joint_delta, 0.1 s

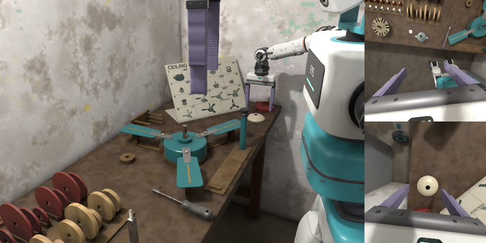R joints 84 104 -104 78 -84 71 78, 240 -693 70, 0 0 -100, 96 -27 0, 106. L joints -18 140 53 91 -40 106 -139, 362 251 493, 0 0 -100, 0 -100 0, 128. Torso joints 377. Base. Camera 289 736 626, 21 -89 -41, -97 -22 -3

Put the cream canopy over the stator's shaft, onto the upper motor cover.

R495495487488506483490500 L500500500499500501500500 B500500500
